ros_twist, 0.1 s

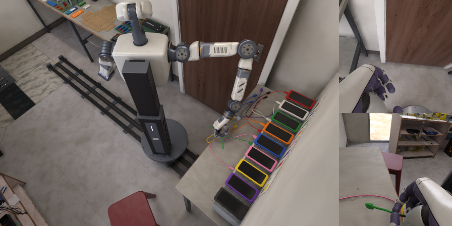R -246 -474 862, -42 -16 -89, -36 93 0, 0, tips 17 38 107, 19 51 108, 6 45 63, -10 43 56, -22 41 51. L 365 63 946, -51 -44 -74, -86 21 46, 14, tips 17 -26 106, 17 -67 108, 7 -43 74, -10 -40 66, -21 -39 60. Base. Camera -869 -352 2104, 53 15 -84, 12 -99 -10

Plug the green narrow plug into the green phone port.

right_twist: {linear: {x: -0.001, y: -0.017, z: -0.121}, angular: {x: 0.00, y: 0.00, z: 0.00}}
right_gripper: {position: 0.000}
right_thumb: {thumb_x: 0.000, thumb_y: 0.000, thumb_z: 0.000}
right_index: {index_x: 0.000, index_y: 0.000, index_z: 0.000}
right_middle: {middle_x: 0.000, middle_y: 0.000, middle_z: 0.000}
right_ring: {ring_x: 0.000, ring_y: 0.000, ring_z: 0.000}
right_little: {little_x: 0.000, little_y: 0.000, little_z: 0.000}
left_twist: {linear: {x: 0.000, y: 0.000, z: 0.000}, angular: {x: 0.00, y: 0.00, z: 0.00}}
left_gripper: {position: 0.015}
left_thumb: {thumb_x: 0.000, thumb_y: 0.000, thumb_z: 0.000}
left_index: {index_x: 0.000, index_y: 0.000, index_z: 0.000}
left_middle: {middle_x: 0.000, middle_y: 0.000, middle_z: 0.000}
left_ring: {ring_x: 0.000, ring_y: 0.000, ring_z: 0.000}
left_little: {little_x: 0.000, little_y: 0.000, little_z: 0.000}
cmd_vel: {linear: {x: 0.000, y: 0.000}, angular: {z: 0.00}}
